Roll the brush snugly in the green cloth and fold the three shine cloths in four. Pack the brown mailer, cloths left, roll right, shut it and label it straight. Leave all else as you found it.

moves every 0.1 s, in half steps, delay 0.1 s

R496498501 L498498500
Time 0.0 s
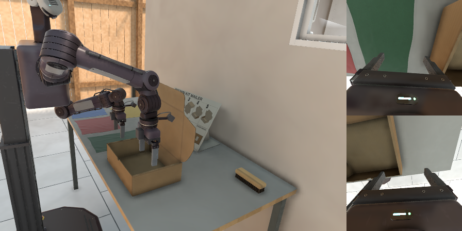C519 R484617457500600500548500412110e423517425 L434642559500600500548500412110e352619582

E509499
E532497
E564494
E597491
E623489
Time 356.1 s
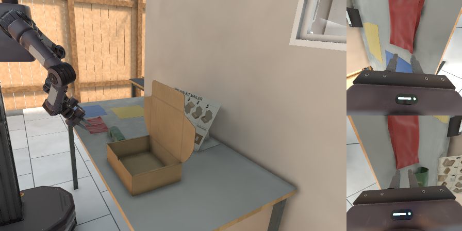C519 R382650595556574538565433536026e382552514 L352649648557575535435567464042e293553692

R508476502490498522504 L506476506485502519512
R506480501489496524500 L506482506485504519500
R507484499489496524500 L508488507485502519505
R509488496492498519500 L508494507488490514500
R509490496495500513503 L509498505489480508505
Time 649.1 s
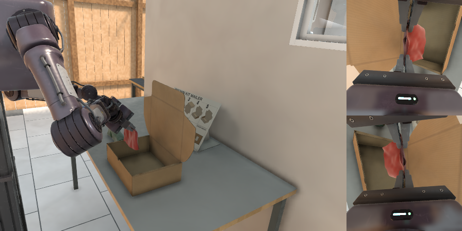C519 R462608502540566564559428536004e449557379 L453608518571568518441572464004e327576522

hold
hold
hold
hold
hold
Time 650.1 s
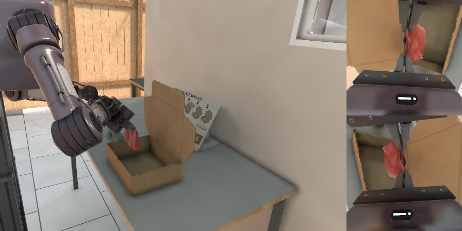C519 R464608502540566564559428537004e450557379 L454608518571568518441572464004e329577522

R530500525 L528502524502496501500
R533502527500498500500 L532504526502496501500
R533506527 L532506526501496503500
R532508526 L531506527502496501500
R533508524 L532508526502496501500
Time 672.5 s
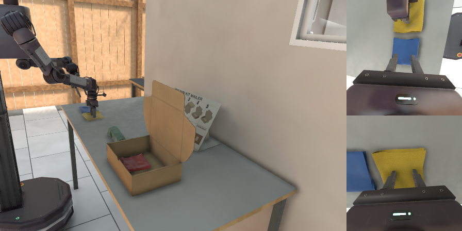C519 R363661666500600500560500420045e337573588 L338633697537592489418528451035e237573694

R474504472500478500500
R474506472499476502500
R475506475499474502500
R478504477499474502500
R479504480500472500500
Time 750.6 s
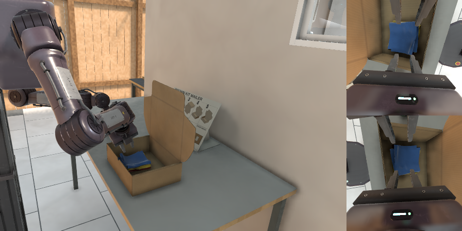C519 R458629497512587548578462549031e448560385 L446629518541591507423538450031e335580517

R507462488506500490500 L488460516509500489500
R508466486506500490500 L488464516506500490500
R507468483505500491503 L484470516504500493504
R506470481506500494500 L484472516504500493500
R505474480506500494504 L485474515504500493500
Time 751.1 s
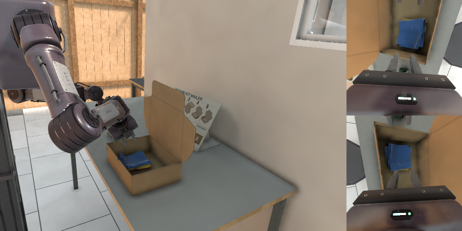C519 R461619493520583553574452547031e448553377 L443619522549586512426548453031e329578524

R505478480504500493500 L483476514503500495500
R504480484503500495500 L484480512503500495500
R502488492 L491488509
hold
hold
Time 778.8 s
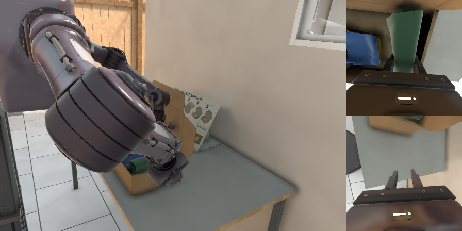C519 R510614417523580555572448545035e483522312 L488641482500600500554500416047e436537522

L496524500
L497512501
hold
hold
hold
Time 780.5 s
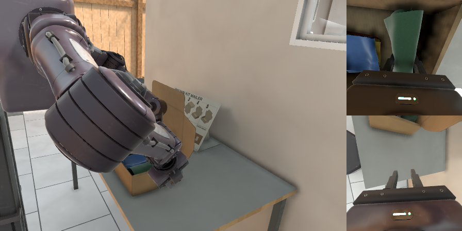C519 R510614417523580555572448545035e483522312 L485651486500600500554500416047e434541522

L490512510
L491510511
L492510509
L492510509
L492510509
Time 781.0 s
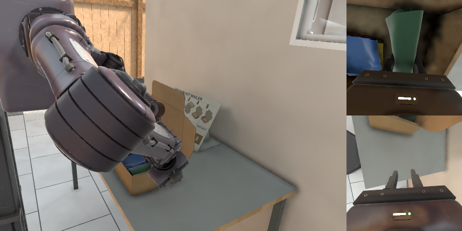C519 R510614417523580555572448545035e483522312 L484654488500600500554500416047e432542522

L492508509
L492506507
L494504506
L495502504
hold
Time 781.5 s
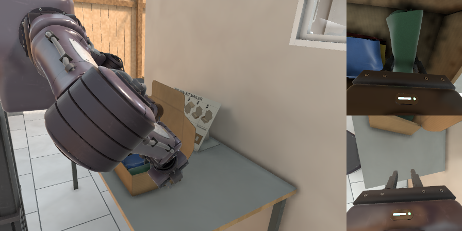C519 R510614417523580555572448545035e483522312 L483657490500600500554500416047e431543523

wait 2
L497500501
L497502501
L497504501
L497504501
L497504501
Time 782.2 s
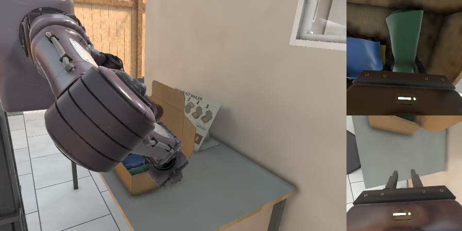C519 R510614417523580555572448545035e483522312 L483658490500600500554500416047e431544522

L497504501
L497506501
L496508503
L497498501
hold
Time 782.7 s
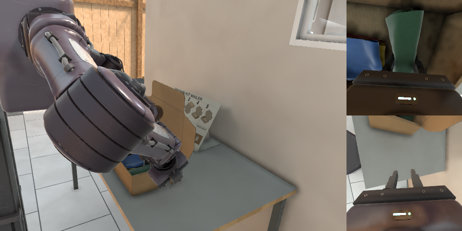C519 R510614417523580555572448545035e483522312 L483658490500600500554500416047e431544522

hold
hold
L497498501
hold
L497498501500500500490
hold
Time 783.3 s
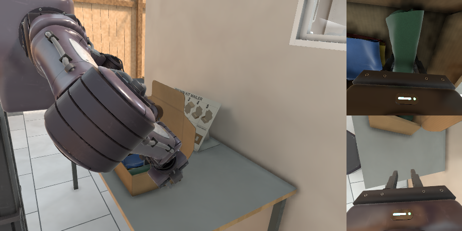C519 R510614417523580555572448545035e483522312 L483658490500600500554500416047e431544522

L497500501500500500516
hold
L497498501
hold
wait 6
L497484501
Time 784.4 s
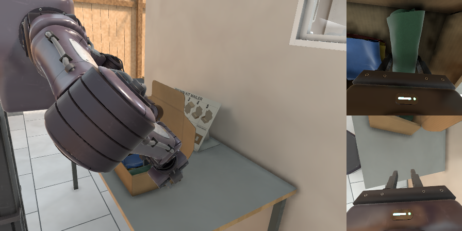C519 R510614417523580555572448545035e483522312 L483658490500600500554500416063e431544522

L497470501
L497462501
L497460498
L498456499
L497452501
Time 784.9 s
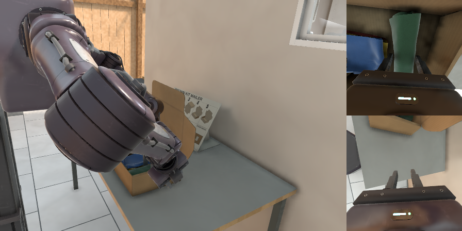C519 R510614417523580555572448545035e483522312 L482649490500600500554500416063e430540526

L495450502
L493448501e497472517
L485448498e495472518
L478446499e489474519
L474448497500502500500
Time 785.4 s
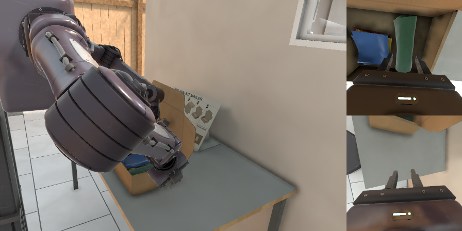C519 R510614417523580555572448545035e483522312 L481635490500600500554500416063e427533531

L473450499500506500500
L471454502500516500500
L472458505500526500500
L470462508500530500500
L470464513500530500500
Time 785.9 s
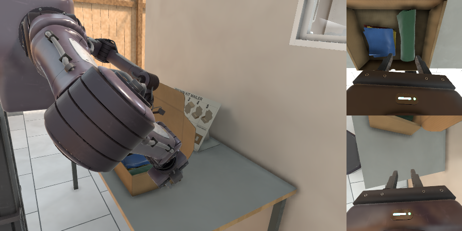C519 R510614417523580555572448545035e483522312 L474622490500600500541500409063e422526537

L469468515500528500500
L469470515500526500500
L469474515500524500500e482464515
L471476516500522500500e486458513
L473480515500520500500e482470511
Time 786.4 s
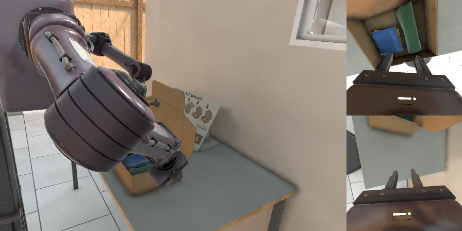C519 R510614417523580555572448545035e483522312 L466614494501600500516500401063e415518542

L476486514500516500500e479488509
L486492508500510500500e488496505
hold
hold
hold
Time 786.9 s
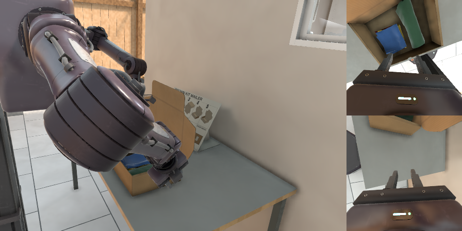C519 R510614417523580555572448545035e483522312 L462612497501600500506500400063e412516543

hold
B500501500
L496498500 B496507501
B488518504
L494498503500500500500 B480531507
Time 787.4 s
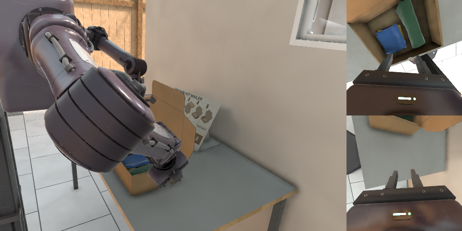C519 R509615418522580555572448545035e480522314 L461612497500600500506500400063e407516545

B473541509
B469547510
L491500504 B469548510
B471545510
B476537508
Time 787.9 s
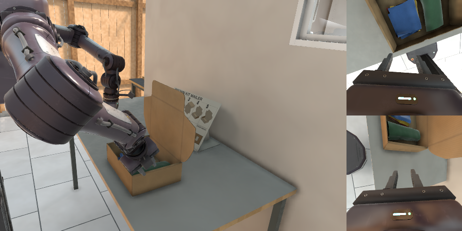C519 R481614436521580556570448548035e457522331 L430612513501600500510500401063e377516559

B482527506
B490515503
hold
hold
hold
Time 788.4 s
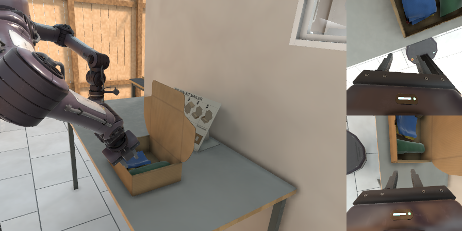C519 R471614442520580556570448549035e450522336 L419612519500600500511500401063e368516563

hold
hold
hold
hold
hold
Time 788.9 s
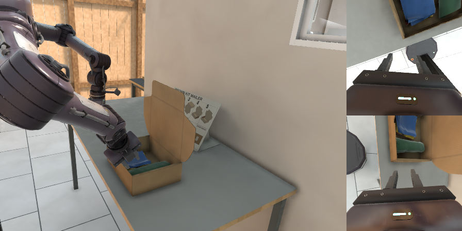C519 R471614442520580556570448549035e450522336 L419612519500600500512500401063e367516563

hold
hold
hold
R496498500
hold
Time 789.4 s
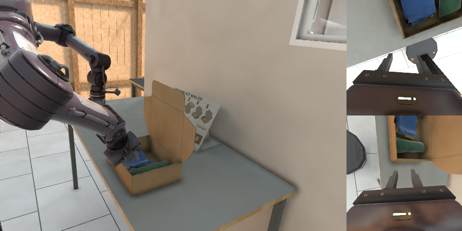C519 R471614442520580556570448549035e450522336 L420612519500600500511500401063e367516563

hold
hold
R500486500496500502500 L497486505498506499500
R502472501495502504500 L495474511499514497497
R503464502494502506500 L495468516499518497500
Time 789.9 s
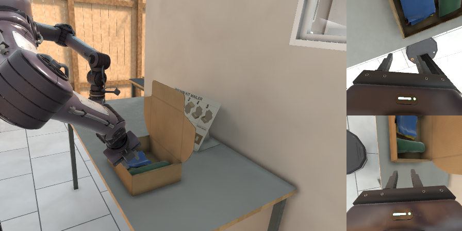C519 R471613442519581556570449550035e450521336 L420611519500600500510500400063e366516563

R503462502491500506500 L497466517498520496500
R506462506491500506500 L500464519498520496500
R509462508493502507500 L502464520498522496500
R513460506492502509500 L506464520498524496496
R516460505490502508500 L509464523500524496494
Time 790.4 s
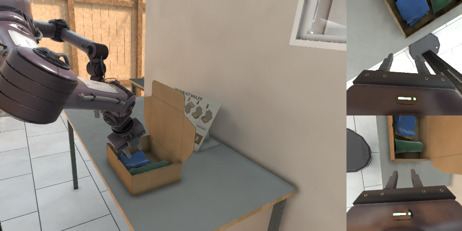C519 R474602443514586549574458552035e453521338 L420600524504600498488498401056e358510565

R518462509489502507500 L510464525499524494500
R521464511489502510503 L512466526498526496500
R525464513489502510500 L518466528498528496500e497462498
R526466514487502509500e539532555 L521468530498528496495e500462496
R529466514487502509500e544518558 L526468530499528494500
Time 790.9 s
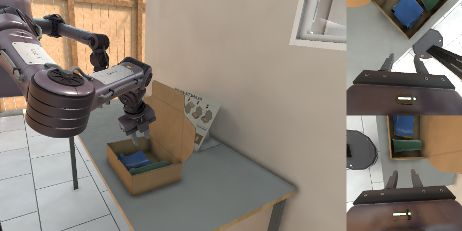C519 R480592446508591540578469554038e460531348 L424591532507600494463497407049e355503565

R533468516489502510500e544508561 L526472530499530494500
R533472519488502511500e548486559 L527474532497530493500
R535474520486502510500e551458558 L532474532497530493495e515480495
R538476522487502509500e549440557 L534478533498530496500
R541478521489504510500e541442554 L536482532499530494500
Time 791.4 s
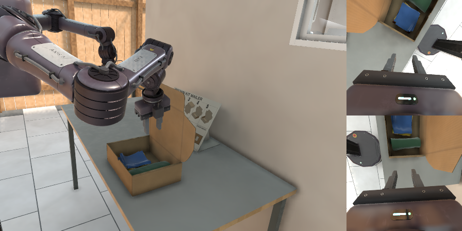C519 R490584452499596529582484555038e473524363 L433584541510599489439498421044e357499565

R544482521489504510500e536442558 L537486531499530494500
R543486522487502509500e530448564 L539488532499530494496
R544490523487502509500e524456570 L540492530499530494500
R543494522490502508500e523456572 L540494530499528494500
R547496527495502504500e516458569 L545498531498518496500e527500495
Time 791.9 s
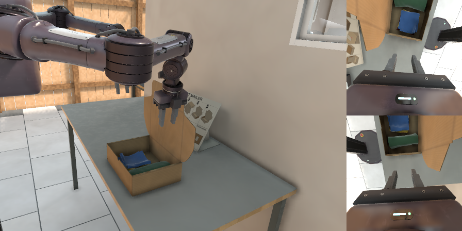C519 R503581458490598518584498554038e481510380 L445581550511598484419500442040e365496563

R552498530497500501500e511464569 L550498534e562498480
R556500535e507464578 L556500535
R559504537e503470585 L560502536
R557506536e498478589 L557506534
R552510533e494484588 L552510533502500501497
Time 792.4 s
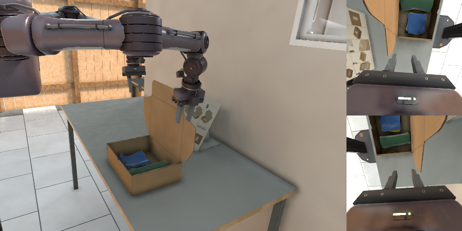C519 R519582468489598516584501554038e482501400 L460582560511598483416500446040e382496556

R537518528e491498577 L540520523
R520530520501500498495e491520563 L527532510501500498500
R505540515 L514542500
R494548510501502498491 L506546490501500498493
R490548505 L500546488
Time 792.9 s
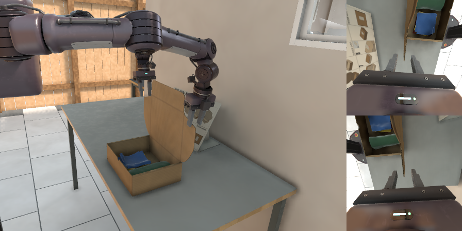C519 R527590475489598517584500554038e481504412 L470590564510598483415500447031e393503550

R491540504500500500500 L502538489
R493522503 L500522493
R494506498
R495498497
hold
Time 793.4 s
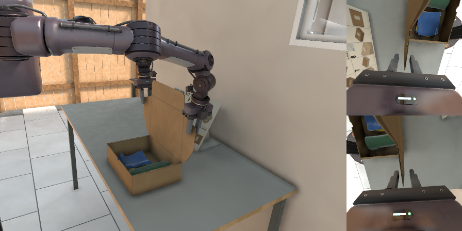C519 R526598476489598517584500554029e480508413 L471597563511598483415500447030e394506550

hold
hold
hold
hold
hold
R492498495 L493500496
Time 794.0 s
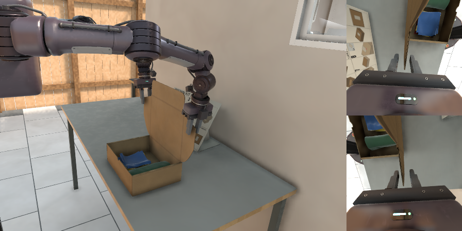C519 R526597476489598517584500554029e480508414 L471597563511598483415500447030e394506549

hold
L492498497
hold
hold
R495500497500500500494 L498498496500498500494
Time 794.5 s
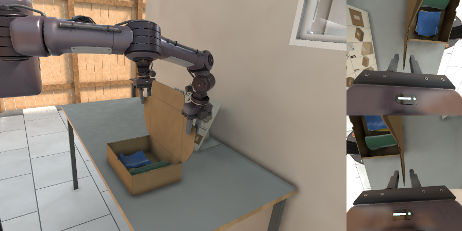C519 R525597476489598517584500554029e480507413 L470597563511598483415500447030e394506550

hold
hold
hold
hold
R495498497500500500494 L497498498499500502494
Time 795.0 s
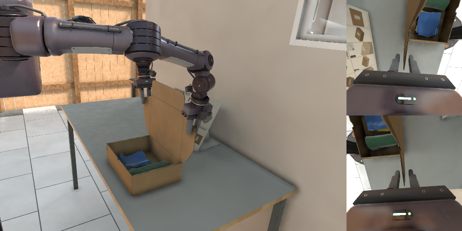C519 R525597475489598517584500554023e481507413 L470597562511598483416500446024e394506550

hold
R497498498500500500494 L496500495500500500494
hold
R495498497500500500496 L495498497500500500496
hold
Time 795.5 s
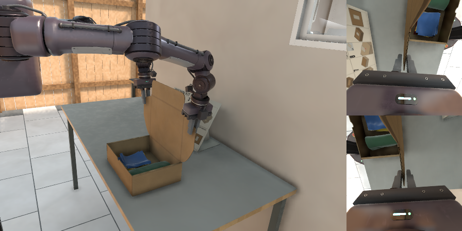C519 R525597476489598517584500554006e480507413 L470597562510598483416499446006e394506549

R495500497500500500497 L495498497501500498497
hold
L497498498500500500500
hold
L497498498500500500497
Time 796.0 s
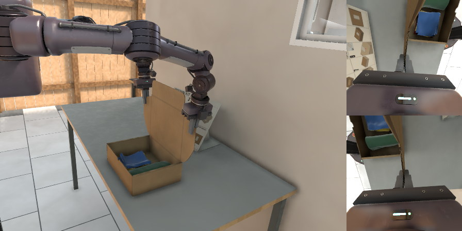C519 R525597476489598517584500554002e480508413 L470597562510598483416500446002e394506549

R495500497500502500500
R492500495500508500500 L493498496501494498500
R490498494500514500500 L490498494501488498504
R488498493500518500500 L488498493501484498500
R488498493500518500500 L489498491500482500500
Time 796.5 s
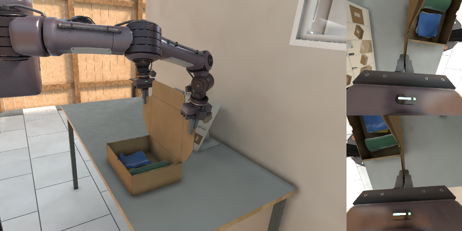C519 R524597475491598517589500546002e481508409 L469597562512598484420500440002e391506552

R486498491502520501500 L489498491500480500500
R485498493502522501500 L489498491498478499500
R484498495502522501500 L488498490498478499500
R484498495502522501500 L488498490498476499500
R484498495502524501500 L489498488498474499500
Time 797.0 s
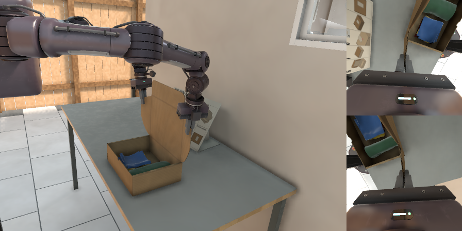C519 R522597474495598519596499528002e482509402 L467597560515598487434500425002e385507556

R484498495502526501500 L489498488498474499500
R483498497502528501500 L490498486498474499500
R483498497502528501500 L491498487500472500500
R482498498501528503500 L492498486500472500500
R482498498501528503500 L491498485500470500500
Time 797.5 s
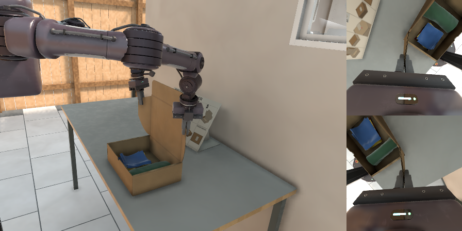C519 R518597473500598520600500503002e482511396 L465597557518598491455501411002e380509558

R481498500500530500500 L491498485498470499500
R481498500500530500500 L491498485498472499500e499502502
R483498501500530500500 L494498484500470500500
R483498501499530502500 L495498482500470500500
R483498504499530502500 L495498482500470500500
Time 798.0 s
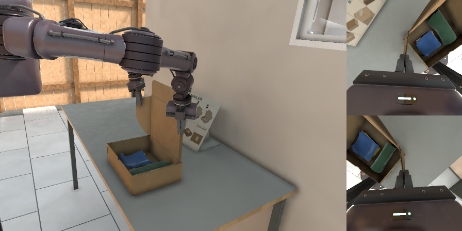C519 R514597474505598519597500474002e482513393 L464597553520598497481500402002e378510559

R483498504500530500500 L496498483500470500500
R483498504500528500500e501500513 L498498485500470500500
R483498504500528500500 L496498483500472500500
R483498504500528500500 L498498485500472500500
R484498506500530500500 L499498483500472500500
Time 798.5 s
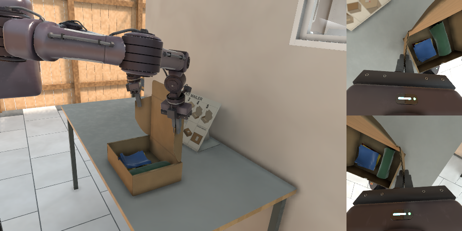C519 R510597475511598517586500449002e482513393 L464597549520598502509500400002e378512559

R486500508500528500500 L498498485500472500500e517500492
R486498508500526500500 L500498486500472500500e514498492
R487498506500526500500 L502498485500474500500
R489498507500526500500 L502498485500474500500
R489498507500524500500 L501498487500476500500
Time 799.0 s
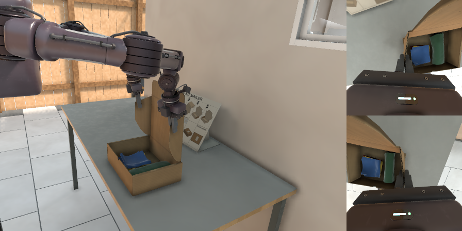C519 R507597477515598514570500429002e482515397 L464597545519598507534500406002e381513558

R489498507500524500500 L503498488500476500500
R491498506500522500500 L502498489500478500500
R491498506500522500500 L502498489500478500500
R491498506500520500500e499490523 L502498489500480500500
R493498507500518500500e499484523 L501498491500482500500
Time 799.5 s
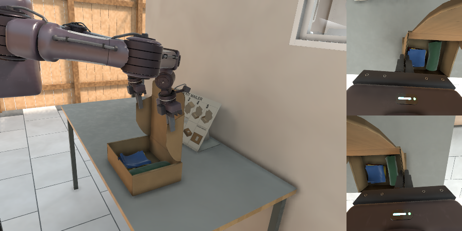C519 R505597480517598511554500416002e482515401 L466597542517598511553500415002e385514556

R494498506500518500500e498492525 L501498491500482500500
R494498506500516500500e498500522 L503498492500484500500
R496498502500510500500 L500498496500490500500
hold
hold
